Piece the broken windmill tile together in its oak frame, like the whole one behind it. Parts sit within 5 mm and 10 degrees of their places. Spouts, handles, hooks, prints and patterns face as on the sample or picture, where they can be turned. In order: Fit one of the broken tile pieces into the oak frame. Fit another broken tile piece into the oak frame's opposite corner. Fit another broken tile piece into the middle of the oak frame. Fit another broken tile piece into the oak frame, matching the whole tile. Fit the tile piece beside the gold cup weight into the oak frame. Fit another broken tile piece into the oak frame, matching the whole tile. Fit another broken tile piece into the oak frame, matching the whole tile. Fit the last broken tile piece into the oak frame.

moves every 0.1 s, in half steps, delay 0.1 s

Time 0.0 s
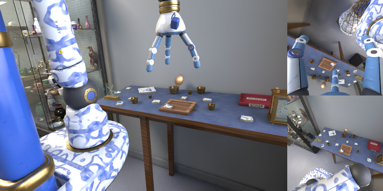C518 R520518387500600500413499550142t500418647i571541647m429541647e442452366

hold
B502503500
B508509499
B515518498
B523528498
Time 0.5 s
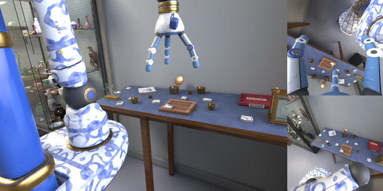C518 R519518391500600501413499550142t500418647i571541647m429541647e441452371

B530536498
B536542497
B540547496
B542551496
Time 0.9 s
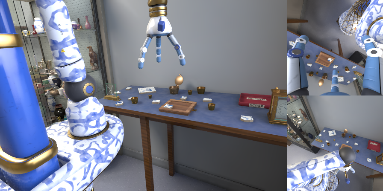C518 R511518411500600501414499551142t500418647i571541647m429541647e433452391

B543552496
B543552496
B542549496
B538545496
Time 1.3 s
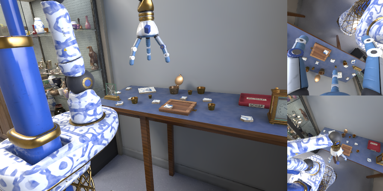C518 R502518437500600500414499552142t500418647i571541647m429541647e423452418

B533539496
B527533497
B520525498
B513515499
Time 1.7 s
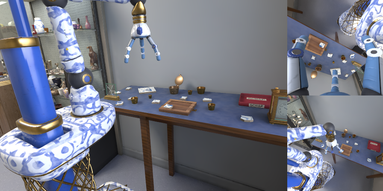C518 R495518454500600500415500552142t500418647i571541647m429541647e417452435

hold
hold
hold
hold
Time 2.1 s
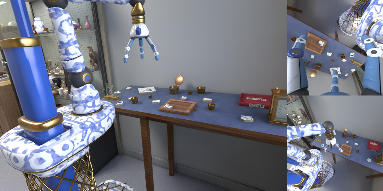C518 R495518455500600501415499552142t500418647i571541647m429541647e417452437

hold
hold
hold
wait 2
R506498508499500498500
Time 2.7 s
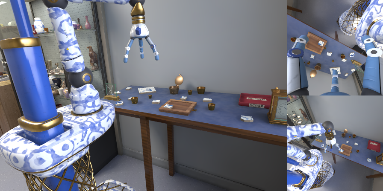C518 R495518455500600501415499552142t500418647i571541647m429541647e417452437

R517496525496500498500
R534494549492500496500
R548496576490498492500
R558500606489496491500
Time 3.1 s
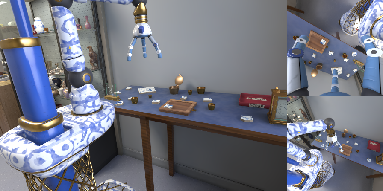C518 R502517465503600496415505552142t500418647i571541647m429541647e422451444

R561510635489494488500
R560526665492492488500
R548544690495490489500e571522611
R533566708499490491500e572536616
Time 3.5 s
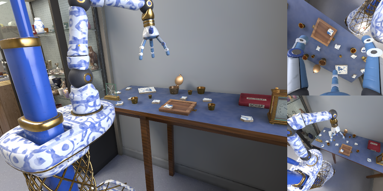C518 R514521497510599488413515546142t500418647i571541647m429541647e437453466

R513588714502488496500e569548615
R491604713507488500500e562560615
R471614702511490505500e552568607
R453616683513492508500e542572597
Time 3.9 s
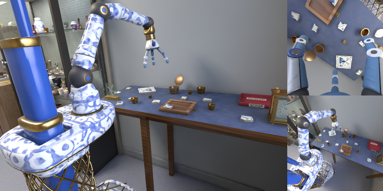C518 R513541541511599491409514540142t500418647i571541647m429541647e450466490

R443612658512496511500e534570581
R440600628513498513500e525564565
R444582599511500512500e517554549
R457560568508500509500e511540534
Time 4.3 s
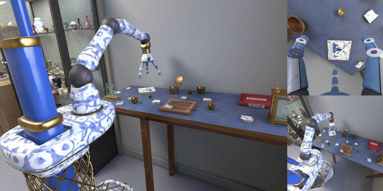C518 R501562569503600497408504539142t500418647i571541647m429541647e456480506

R472536541506500505500
R488516518
hold
hold
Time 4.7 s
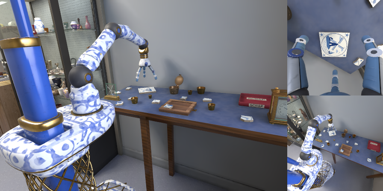C518 R498567575500600500408500539142t500418647i571541647m429541647e457483509

hold
hold
R495506503501502502500t500502500i499499500m501499500
R485514510501504502500t500507500i494497500m506496500
R465522527500510500500t500512500i490494500m510494500
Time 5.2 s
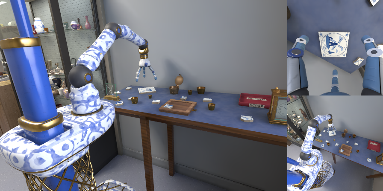C518 R497569576499600500408499540142t500421647i568539647m432539647e457484509

R443526544500516500500t500511500i490495500m510495500
R419530563500522500500t500508500i491495500m509495500
R404534576500526500500t500506500i491495500m509495500
R396534581500528500500t500505500i491495500m509495500
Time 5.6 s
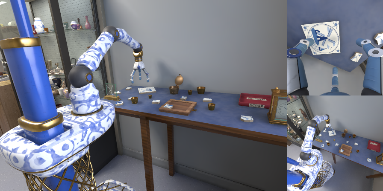C518 R481575588500600500415500553114t500434647i556532647m444532647e450489517

R396534581500528500500t500505500i491495500m509495500
R409532569502526499500t500507500i491494500m509495500
R428530554503520501500t500508500i491494500m509494500
R456524535503512501500t500508500i490494500m510494500
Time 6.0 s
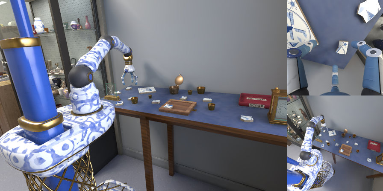C518 R462582602500600500426500568091t500442647i545526647m455526647e441501526

R478518517501506502500t500508500i490494500m510494500
R492510506t500508500i491495500m509495500
Rt500508500i495498500m505497500
R502500499t500510500i497498500m503498500
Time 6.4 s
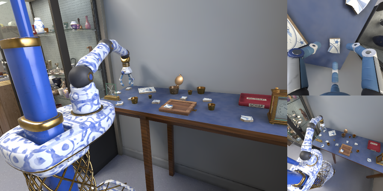C518 R459584605500600500428500570068t500453647i534520647m466520647e439504528

Rt500503499i494497498m506497498
Rt500511498i484490495m516491495
Rt500505500i501500500m500501500
R500502500t500504500i504502501m496502501
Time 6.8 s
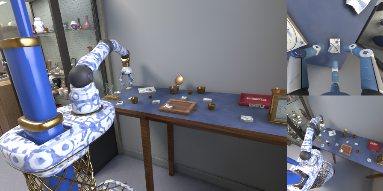C518 R459584605500600500428499570047t500463646i525514645m475514645e440504528

R501508502t500501501i506504502
R501514502499500498500m498501501
R500520500t500501500
R499522498
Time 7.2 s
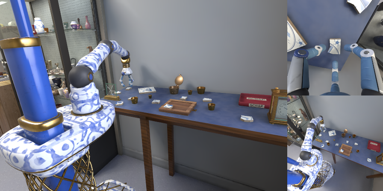C518 R459587605500600500428500570056t500464647i531518646m469518647e439506529

R500524500
R500522500
R500516500
R500508500
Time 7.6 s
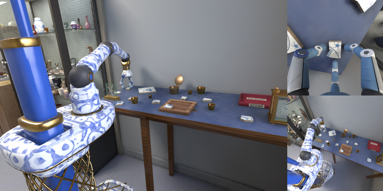C518 R459592605500600500428500570055t500464646i531518647m469518647e440507529

hold
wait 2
Rt500505500i495497500m505497500
Rt500511500i490494500m510494500
Rt500512500i490494500m510494500
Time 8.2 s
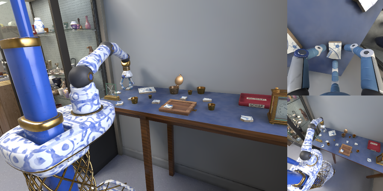C518 R459592605500600500428500570050t500467647i528516647m472516647e440508529

Rt500503499i496498498m505497498
Rt500503499i495497498m505497498
Rt500504499i494496498m505497498
Rt500505499i495497499
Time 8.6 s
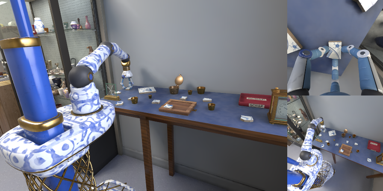C518 R459592605500600500428500570035t500474646i522513646m479512646e440508529

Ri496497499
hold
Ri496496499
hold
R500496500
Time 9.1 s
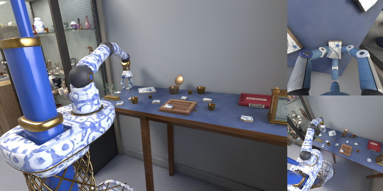C518 R459592605500600500428500570034t500474646i522513647m479512646e440508529

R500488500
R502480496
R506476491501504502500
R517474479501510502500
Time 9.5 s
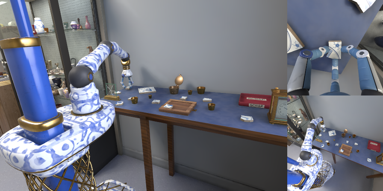C518 R460589604500600500429500570029t500477646i520511646m481511645e440505528

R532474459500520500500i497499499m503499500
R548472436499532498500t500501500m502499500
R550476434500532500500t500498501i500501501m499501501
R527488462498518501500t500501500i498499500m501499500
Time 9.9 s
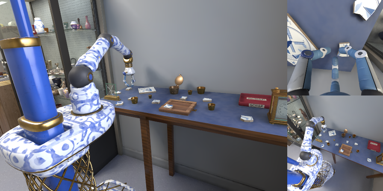C518 R468583593500600501443499582025t500478646i518510645m483510645e442492521

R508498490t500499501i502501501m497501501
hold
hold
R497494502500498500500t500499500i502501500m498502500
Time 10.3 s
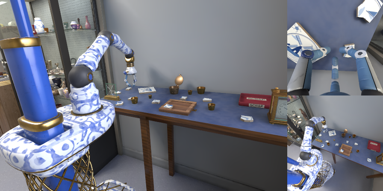C518 R469583592500600500445500584029t500477647i519511646m481511646e443492521

R491490511500496500500t500493500i507504500m494504500
R481490525500490500500t500488500i511507500m489507500
R470496538500484500500t500489500i510506500
R464504547500480500500
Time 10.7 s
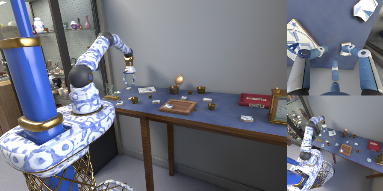C518 R465581597500600500440500580050t500466647i528516646m472516646e442495523

R465510544500482500500
R475512531502488499500
R487512516502492499500
R495508506
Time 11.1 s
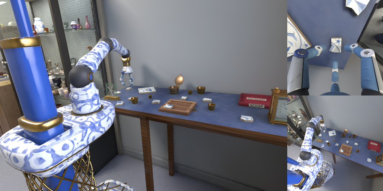C518 R460584604500600500432500573055t500464647i531518646m469518646e440502527

hold
hold
hold
R500506500
R500512500
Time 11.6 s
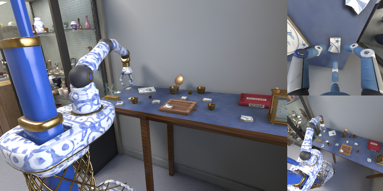C518 R460585604500600500432500573055t500464647i531518646m469518646e440503528

R500518500
R500522500
R500524500
R500524500
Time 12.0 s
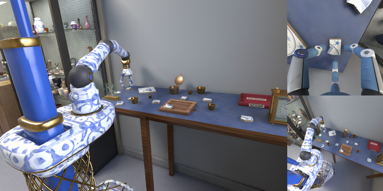C518 R460589604500600500432500573055t500464647i531518646m469518646e440505528

R500518500
R500512500
hold
R499502498
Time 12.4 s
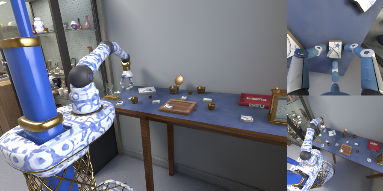C518 R460592604500600500432500573056t500464647i531518646m469518646e440506529

hold
hold
Rt500503500i498499500m502499500
Rt500508500i493496500m507496500
Rt500512500i490494500m510494500
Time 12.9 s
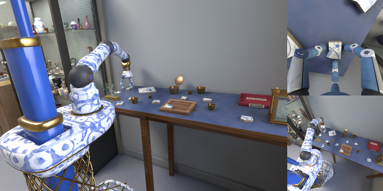C518 R460592604500600500432500573053t500466647i530517646m470517646e440506529

Rt500505500i496498500m504498500
Rt500504499i495497499m505497499
Rt500504498i495497498m505497498
hold
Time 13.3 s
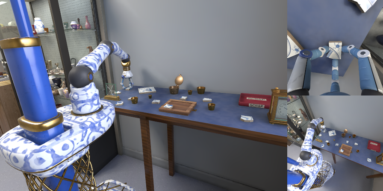C518 R460592604500600500432500573037t500474646i523514646m478513646e440506529

Rt500504499
Ri496497499
hold
hold
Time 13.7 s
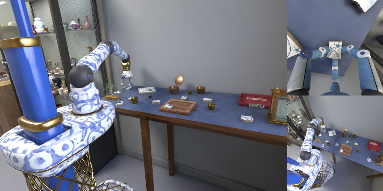C518 R460592604500600500432500573035t500475646i522513646m479513646e440506529

R500492500499500503500
R502484499
R504478495500502500500
R509474489500506500500
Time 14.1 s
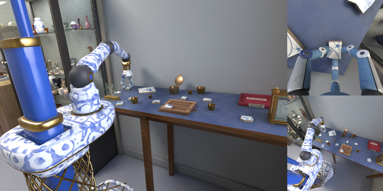C518 R460590603499600500432500573035t500475646i522513646m479513646e440505528

R523472470500516500500
R540472448500524500500
R557470424500534500500
R568472412498542501500
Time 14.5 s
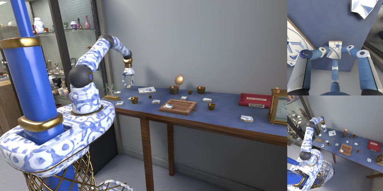C518 R468584594500600501445499584035t500475646i522514646m479513646e443493522

R574474403497548499500
R576476402497548499500
R575478400500548500500
R577482401500548500500i496496498
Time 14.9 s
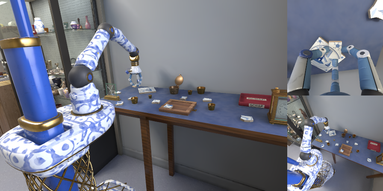C518 R483579573500600501477499597035t500475646i522514646m479513646e447480510

R577486401497548499500e513468462
R576488402497548499500
R574492403498548501500
R576494402498548501500
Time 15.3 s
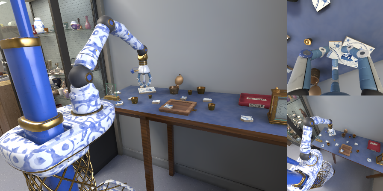C518 R499577552500600501512499599034t500475646i522513646m479512645e451474502

R576496402497548499500
R576498402497548499500
R576500402499546498500
R577504401500546500500
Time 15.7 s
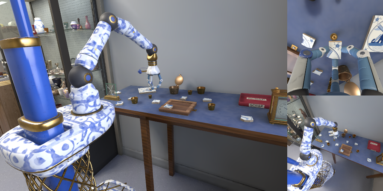C518 R515576532500600500545500589034t500475646i522513646m479512645e456472495

R576506402500548500500
R576510402499548498500
R574514403499548498500
R571518405500546500500
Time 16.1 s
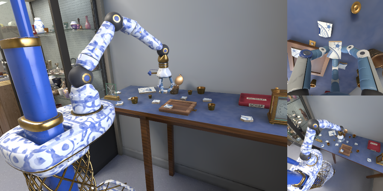C518 R531579511500600501573499568034t500475646i522513646m479512645e465474491

R563522418500540500500e542528491
R550526434499530498500
R531522460499518498500
R517516479499510498500
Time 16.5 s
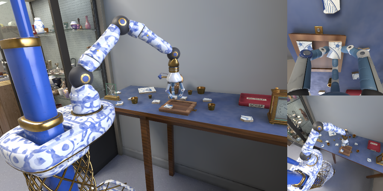C518 R542583497500600501587500550034t500475646i522513646m479512645e473479489

R504510492
hold
R500500500500500500500
Ri496496498m502498500
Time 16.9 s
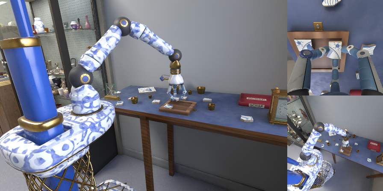C518 R542585496500600500588500548034t500475646i522513646m479512645e474480489

hold
hold
R498502501
R499506503
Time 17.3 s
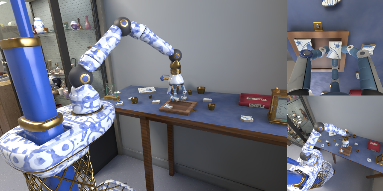C518 R542585496500600500588500548035t500475646i522513646m478512646e474480489

R499510503
R501510502
R500510500
R500508500
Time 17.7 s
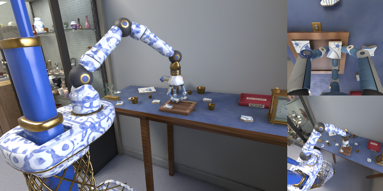C518 R542587497500600500588500548035t500475646i522513646m478512646e475481489

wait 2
R500500500
hold
Rt500503499i498497499m502499499
Rt500501500i499499500m501500500
Rt500499500i501500500m499500500
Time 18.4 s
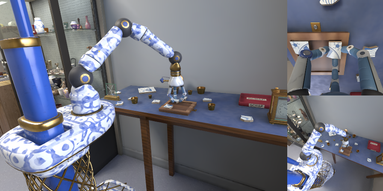C518 R542588497500600500588500548035t500475646i522513646m478512646e475481489

Rt500499500i501501500m498501500
Rt500498500i501501500m498501500
Rt500497500i502501500m497501500
Rt500493500i507504500m493504500
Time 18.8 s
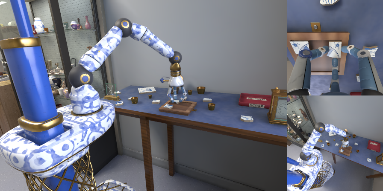C518 R542588497500600500588500548039t500472647i524514646m477513646e475481489

Rt500488500i511506500m489507500
Rt500488500i510506500m489507500
Ri507504500
hold
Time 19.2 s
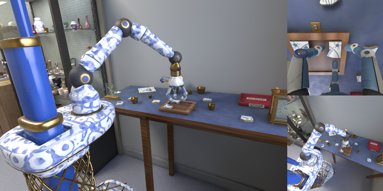C518 R542588497500600500588500548064t500460647i534520646m466520646e475481489

hold
R500498500
R500490500
R500482500498500501500
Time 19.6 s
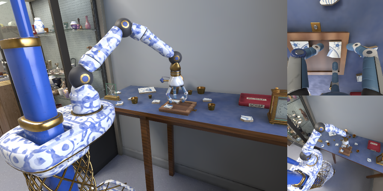C518 R542587497500600500588500548068t500458647i536521646m464521646e474481489

R496480501498496501500
R491482504500492500500
R473482514500478500500
R455482523500462500500
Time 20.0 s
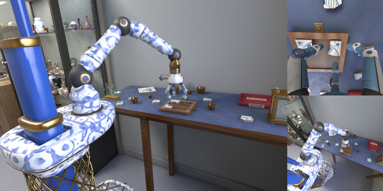C518 R540583498500600500584500555068t500458647i536521646m464521646e472478489

R438486533500446500500
R425490539500436500500
R419494541498432501500
R419498541498432501500
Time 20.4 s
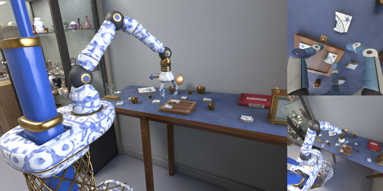C518 R525581506501600500553500585068t500458647i536521646m464521646e463470487

R430504536499442503500
R446510527501454502500
R465514517501470502500
R481514508500484500500
